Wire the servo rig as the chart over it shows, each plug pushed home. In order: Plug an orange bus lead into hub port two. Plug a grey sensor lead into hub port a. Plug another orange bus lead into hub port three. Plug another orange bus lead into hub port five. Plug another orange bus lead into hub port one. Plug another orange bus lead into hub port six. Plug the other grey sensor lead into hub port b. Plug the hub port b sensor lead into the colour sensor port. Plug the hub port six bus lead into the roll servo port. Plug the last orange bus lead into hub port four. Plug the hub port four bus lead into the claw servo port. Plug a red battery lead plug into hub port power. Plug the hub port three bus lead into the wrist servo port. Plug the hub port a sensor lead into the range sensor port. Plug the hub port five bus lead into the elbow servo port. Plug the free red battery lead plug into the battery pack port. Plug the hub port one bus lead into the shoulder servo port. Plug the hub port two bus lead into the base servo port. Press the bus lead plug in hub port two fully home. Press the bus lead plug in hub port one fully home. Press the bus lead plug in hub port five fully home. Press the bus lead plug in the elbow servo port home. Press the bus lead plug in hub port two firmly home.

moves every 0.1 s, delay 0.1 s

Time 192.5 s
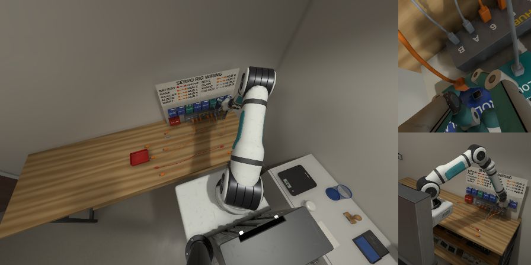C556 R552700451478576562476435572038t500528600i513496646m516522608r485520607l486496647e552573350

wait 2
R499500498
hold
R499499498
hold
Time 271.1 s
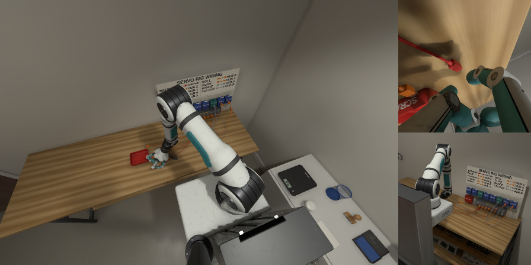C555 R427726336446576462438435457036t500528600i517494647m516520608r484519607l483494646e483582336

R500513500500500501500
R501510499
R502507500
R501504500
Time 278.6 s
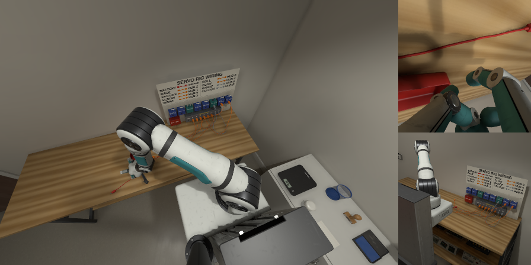C555 R395720327436575517428434520036t500528600i516495646m516520608r484519607l484495647e465576305

R535496536501532500500
R534496537501532500500
R534496536501532500500
R534497536500532500500
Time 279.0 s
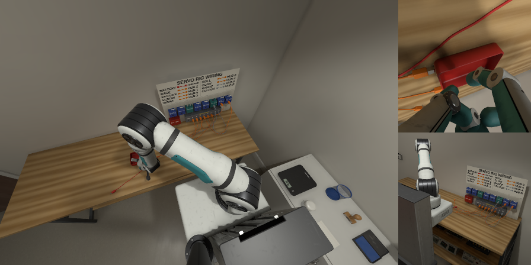C555 R410719344451575543444434551036t500528600i516495646m516520608r484519607l484495647e466574306

R533496537500532500500
R532496538501532500500
R533496537501532500500
R533496537500532499500
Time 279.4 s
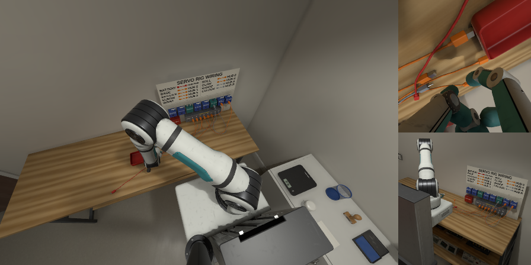C555 R425718360475576561472435570036t500528600i516495646m516520608r484519607l484495647e468573308

R532496538500532500500
R532496538501532500500
R531498536501531500500
R528500534501528500500
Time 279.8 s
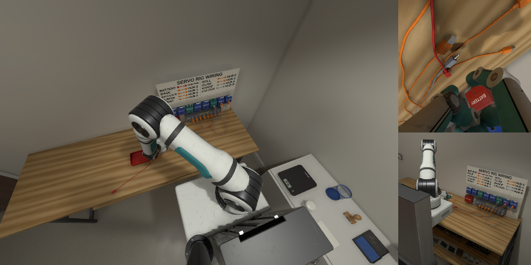C555 R439717376505576565507435576036t500528600i516495646m516520608r484519607l484495647e470575314

R522504527500522500500
R517507519500516500500
R510507511501510500500
R505506505
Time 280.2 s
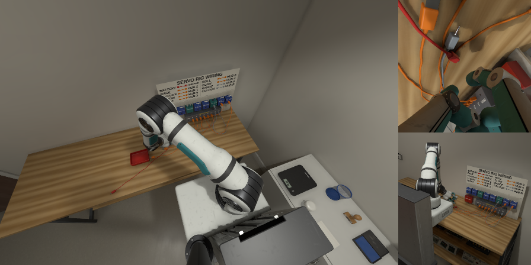C555 R448719386524576560528435570036t500528600i516495646m516520608r484519607l484495647e471580321

R502503501
R502501500500500500500
hold
hold
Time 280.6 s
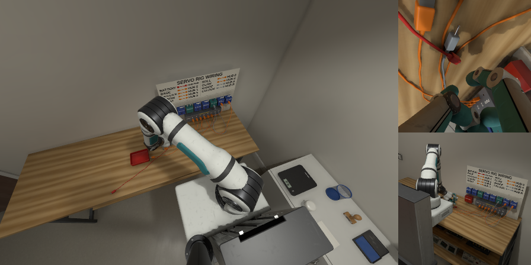C555 R449721387525576560530435570036t500528600i516495646m516520608r484519607l484495647e471582323

R501502500
R501505500
R501510501499501500500
R501513501
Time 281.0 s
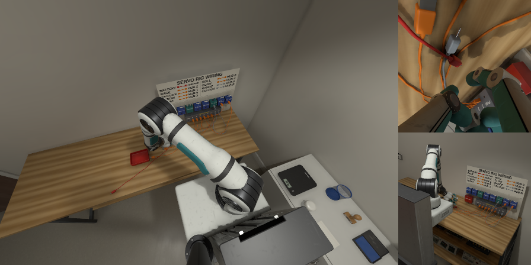C555 R449723387525576560530435570036t500528600i516495646m516520608r484519607l484495647e471584323

R502516501
R501516501499500501500
R501514500
R501510499
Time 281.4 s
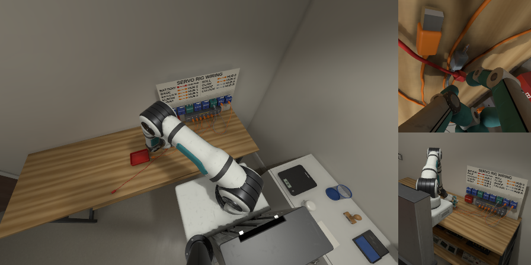C555 R449730388526577559531436570036t500528600i516495646m516520608r484519607l484495647e469589325

R502506499
R501503499
R501501500
hold
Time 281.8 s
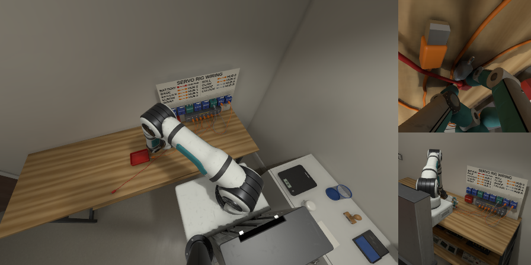C555 R449733388526577559531436571036t500528600i516495646m516520608r484519607l484495647e469592325

hold
hold
Ri490503496l511503494
hold
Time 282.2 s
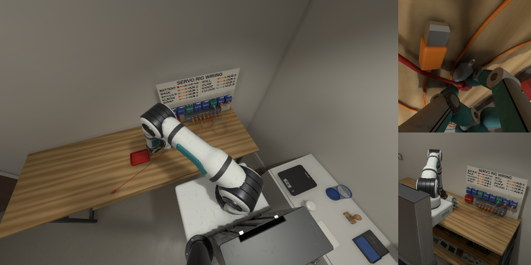C555 R449733388526577559531436571036t500528600i516495646m516520608r484519607l484495647e469592325

Ri490503495l511503495
Ri489503494l511502494
hold
Ri488502494
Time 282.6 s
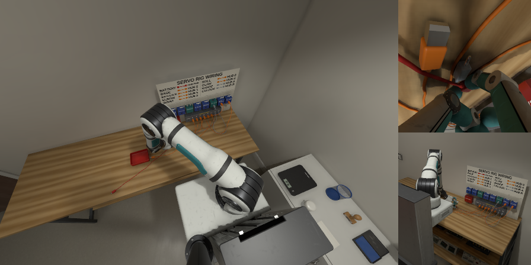C555 R449733388526577559531436571036t500528600i512498645m516520608r484519607l489498645e469592325

Ri489501494
hold
hold
R501496499
R501491499501500500500
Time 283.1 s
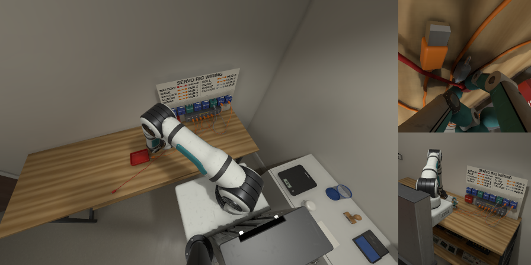C555 R449733388526577559531436571036t500528600i512498645m516520608r484519607l489498645e469592325

R503483500502499499500
R506476503501498499500
R513473509501494500500
R522475516501489500500
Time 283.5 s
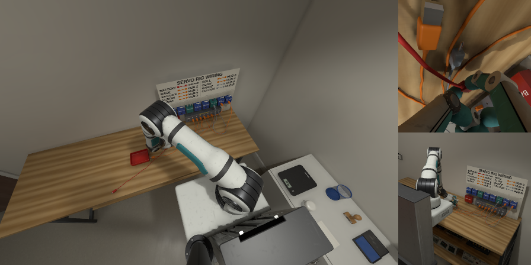C555 R450727388525576560529435570036t500528600i512498645m516520608r484519607l489498645e470587325

R530483522500484500500
R534491526500482500500
R536495526500482500500
R534497526500482500500
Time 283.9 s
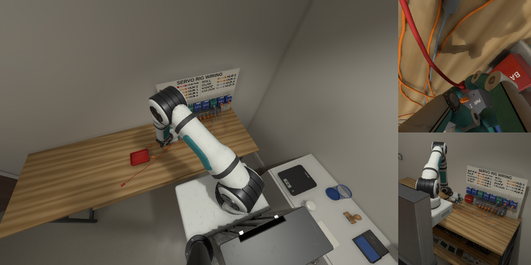C555 R460719398512576564514434574036t500528600i512498645m516520608r484519607l489498645e481577331

R533498525500482500500
R533499526501482500500
R533501528501481501500
R532504529500482501500
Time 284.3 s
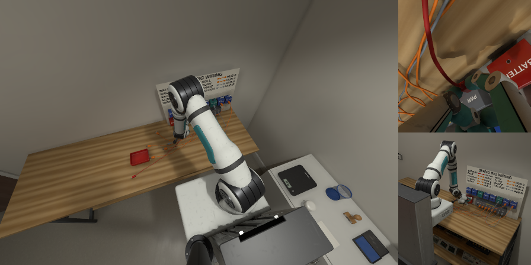C556 R474719409495575565494434575036t500528600i512498645m516520608r484519607l489498645e495575341

R526507529500485500500
R517511527500488500500
R507514523500492500500
R501514517
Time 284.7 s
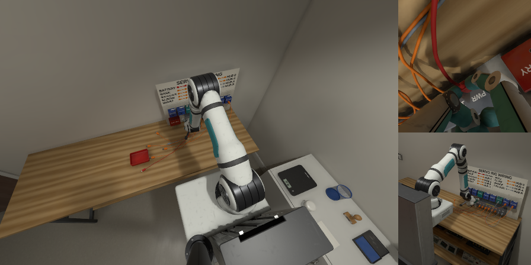C556 R484722421481576562477435572036t500528600i512498645m516520608r484519607l489498645e508579350

R498509511
R498505506
hold
hold
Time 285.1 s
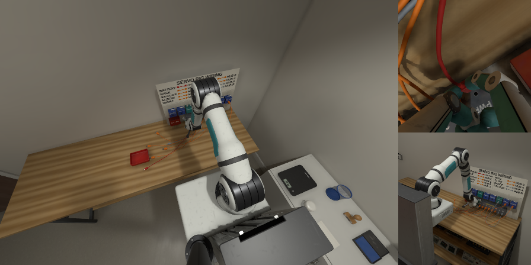C556 R483727427479576562475435572036t500528600i512498645m516520608r484519607l489498645e510585353

hold
R501498500501499501500
R501496501
R502495502501498501500
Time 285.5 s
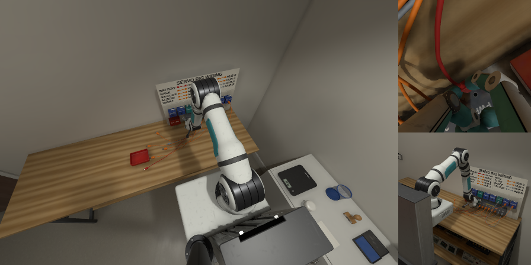C556 R483727427478575562475434571036t500528600i512498645m516520608r484519607l489498645e510585353

R502494502502497500500
R501494503502497500500
R500495505501497501500
R500497506
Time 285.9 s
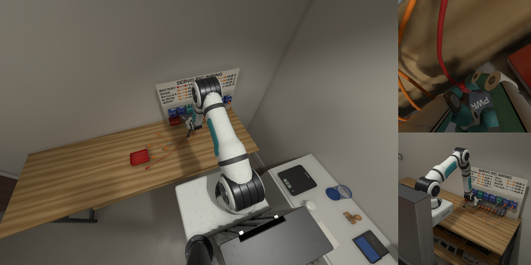C556 R483725428476574563473433569036t500528600i512498645m516520608r484519607l489498645e511584353

R500498505
R499498504
hold
R500499502
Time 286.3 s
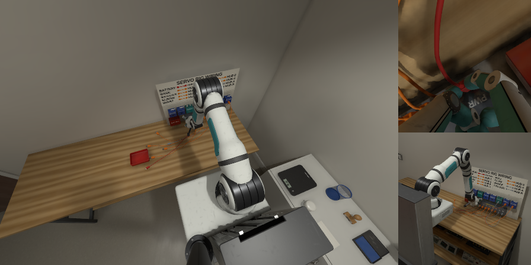C556 R483725430474574562472433568036t500528600i512497645m516520608r484519607l489497644e511584353

hold
hold
R500499502
R500499503
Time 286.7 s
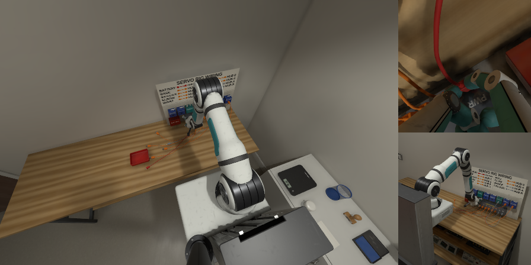C555 R483725430474574562472433568036t500528600i512497645m516520608r484519607l489497645e511584354

R499499504
R499498505
R498498506
R498497507
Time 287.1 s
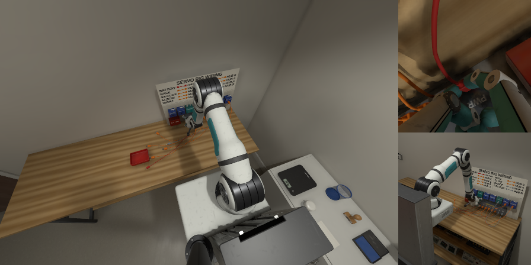C555 R483725431474574562472433569036t500528600i512496645m516520608r484519607l489496645e511585354

R498498508
R499499506
R499498506l507503496
R499498506
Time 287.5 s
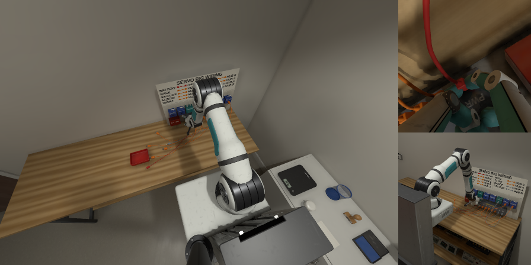C555 R482724433475574562472433569036t500528600i512497645m516520608r484519607l491495644e511585354

R499498506
Ri488502493
Ri487502493
hold
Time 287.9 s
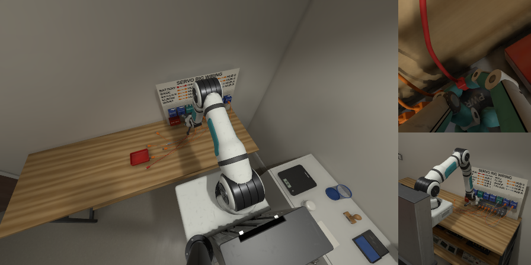C555 R482724433475574562473433569036t500528600i513496646m516520608r484518606l491495644e511585354

Ri505498500r500501500l494498500
Ri506498500r500501500
Rr500501500
Ri506498500r500501501l493500500
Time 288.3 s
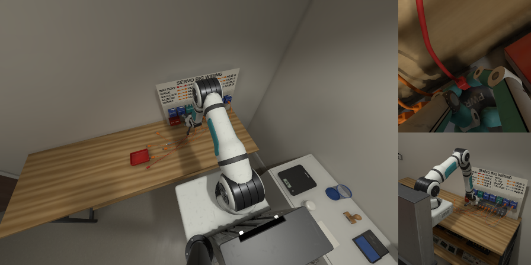C555 R482724433475574563473432569035t500528600i517495645m516520608r485517606l491493642e511585354

Ri503499500l493502500
Ri501500500l492503500
Ri499501500l490504502
Ri498501500l487503505
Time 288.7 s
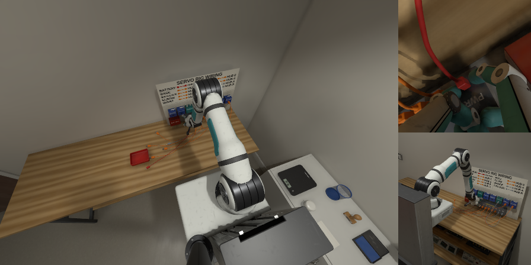C555 R482724433475573563473432568035t500528599i521494645m516520608r484517606l489495639e511585354

Rl487498506
Ri499500500l490492506
Rr500502501l492488505
Rl493488505
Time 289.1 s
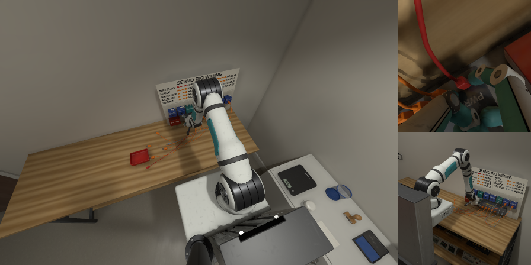C555 R482724433475573563473432568034t500528600i519494645m516519607r484516605l482498641e511585354

Rl494488504
Rl495488504
Rl496489504
R501499501l497489504
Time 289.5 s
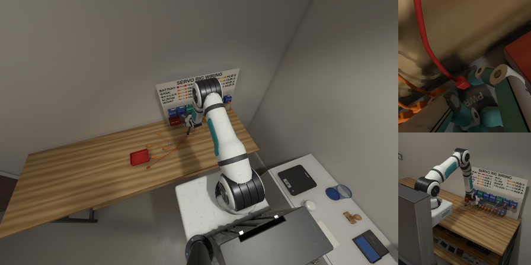C555 R482724434474573564473431567034t500528599i519494645m516519607r484516605l483497642e511586354

R501500499498501499500l498489503
R502500495498502499500l497489503
R503501491498502500500l496488504
R504502488498502500500l495488504
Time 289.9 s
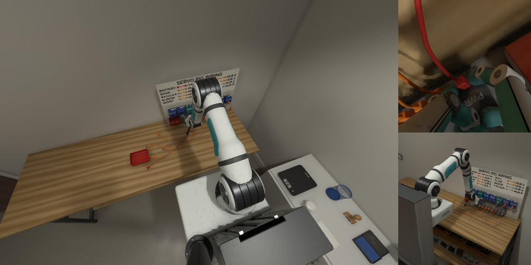C556 R482724433476573564473432568035t500528599i519494645m516519607r484517606l484495642e511585353

R504502489498503500500
R504501491i500500501l500502502
R503500494499501500500l503507501
Rl504509501
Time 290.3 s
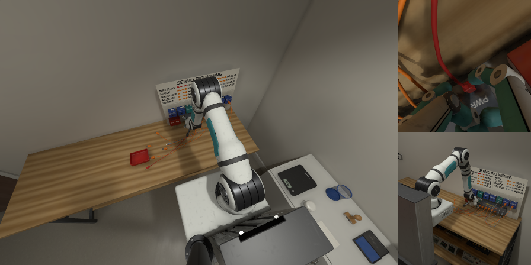C556 R483725428478575562475434571036t500528600i519494646m516520608r485518606l481487646e510584353

hold
hold
Ri494501500l506503500
hold
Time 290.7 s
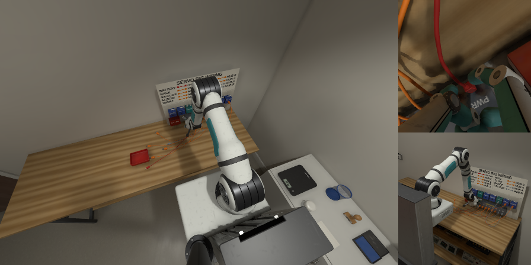C556 R483725428478575562476434571036t500528600i519494646m516520608r485518606l484494647e510583352

Ri494502500l506502499
Ri494502500l508503497
Ri494502499l507503497
R501499499i493502498l505502498
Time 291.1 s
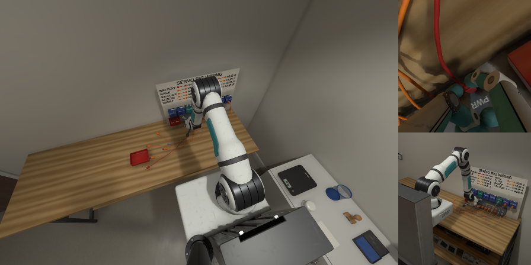C556 R483725428478575562476434571036t500528600i512496647m516520608r485518606l492497646e510583352

Ri491503497l505502498
Rl508502496
Ri490503495l511502494
Ri487503492l512502492
Rl513502492
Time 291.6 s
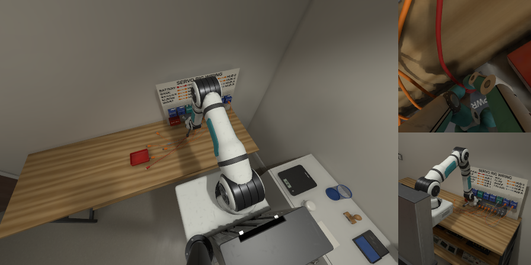C556 R483725428478575562476434571036t500528600i510497647m516520608r485518606l493498646e510583352

Ri487502492l513501492
hold
hold
R500498501
R500498503
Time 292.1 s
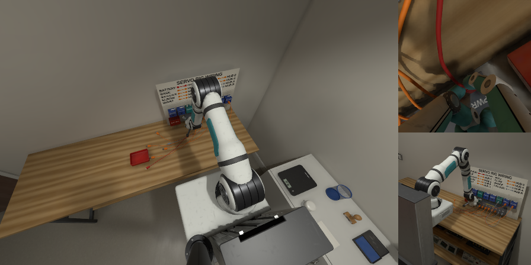C556 R483725428478575562476434571036t500528600i509497647m516520608r484518606l493498646e510583352

R499498505
R498498507
R497498509
R497498510i490507494l504506497
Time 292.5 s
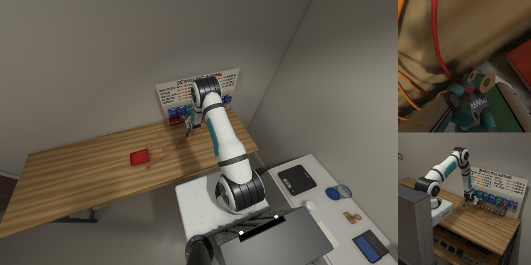C555 R483725429478576562476435572036t500528600i510494647m516520608r485518606l494495646e510584353

R497498510i490510492l506510495
R498498509501500500500l508512493
R498497509l509513492
R497498509l509513492
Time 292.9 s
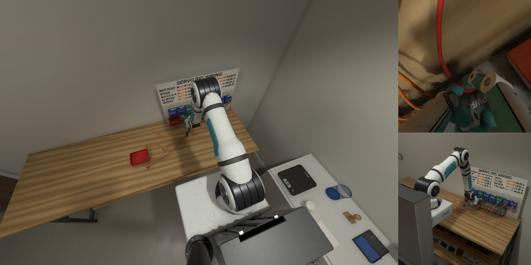C555 R482725431479576561475435572036t500528600i510495646m516520608r485518606l493496645e509584354

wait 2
R497497507
R498498505
R499498503
R500498501
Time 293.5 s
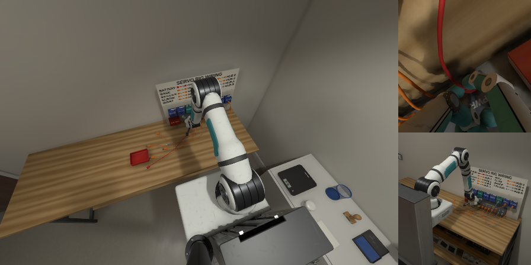C555 R483725430479576561475435572036t500528600i510496646m516520608r485518606l493498645e509584353

R500498499
R500497499l505499499
R500497499i490506493l508497498
Ri490507493l510494497
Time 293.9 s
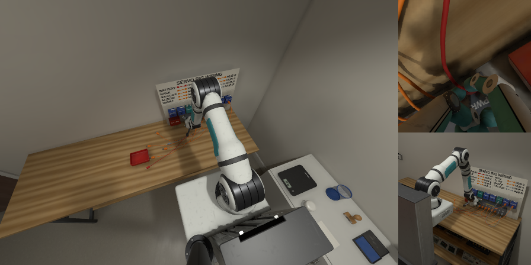C556 R483725429479576562475435572036t500528600i509500645m516520608r484518606l492501645e510584353

Rl512495495
Ri491507493l514496493
Ri506498501l496493501
hold
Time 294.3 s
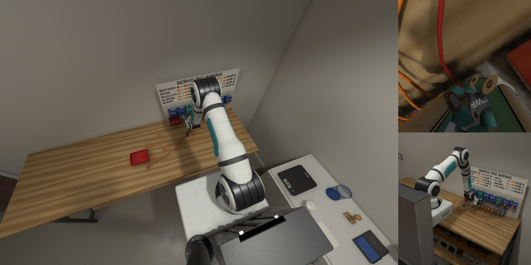C556 R483725429479575562475434571036t500528600i508501645m516520608r485518606l493497647e510584353

Rl495495501
Ri506498500l494500501
Ri506497500l493502500
Ri504497501l494502500
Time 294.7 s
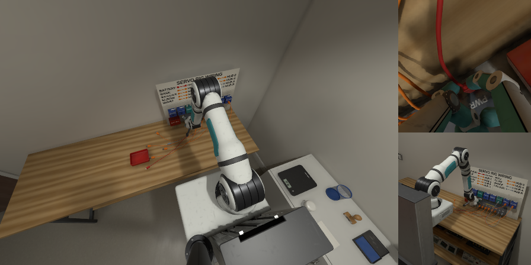C556 R483725429479575562475434571036t500528600i513499645m516520608r485518606l489491647e510584352

Ri502497501l497502499
Ri500498501
hold
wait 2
R502496497
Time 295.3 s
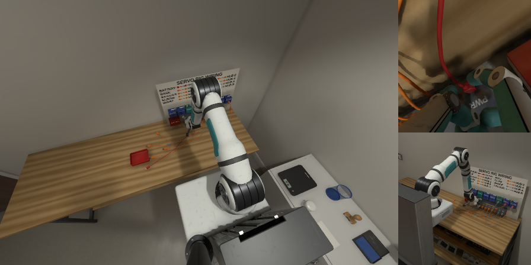C556 R483725429479575562475434571036t500528600i518495646m516520608r485518606l483495647e510584352

R503492493
R503485488
R502480482500499500500
R494477476500497500500
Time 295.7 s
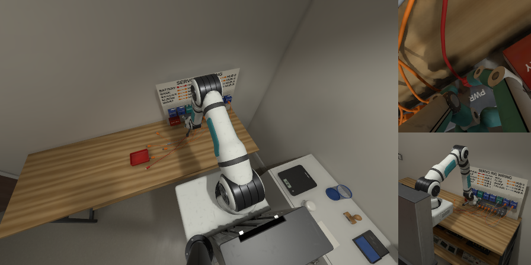C556 R484721425478575562475434571036t500528600i517495646m516520608r484518606l483495647e510580351

R484479472500495500500
R470484471500492500500
R460490472500489500500
R452495475500488500500
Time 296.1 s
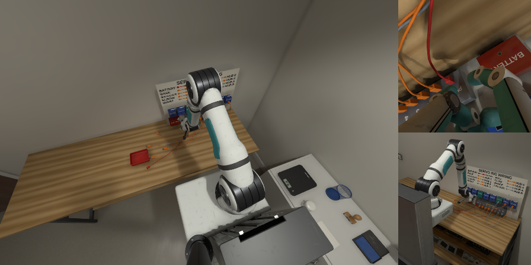C556 R474713414473575560469434568036t500528600i517495646m516520608r485518606l483495647e507571345

R448499479500487500500
R445501485500487501500
R444502490499487501500
R444502497499487500500
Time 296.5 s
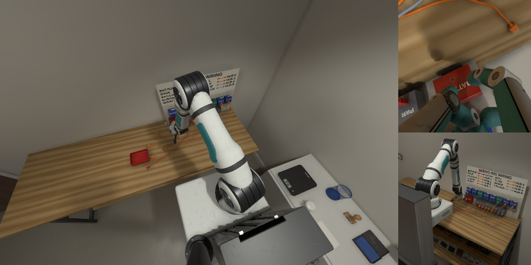C555 R454713406464575555458434562036t500528600i517495646m516520608r485518606l483495647e497571340

R445504502500488500500
R448506505500489501500
R453509506500490501500
R464510506500492500500
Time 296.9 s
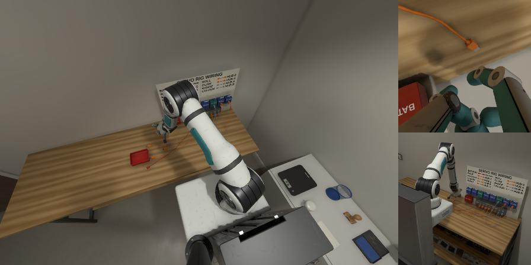C556 R427716407454576547447435554036t500528600i517495646m516520608r485518606l483495647e489578338

R475511505500495500500
R487509503500497501500
R496508500
hold
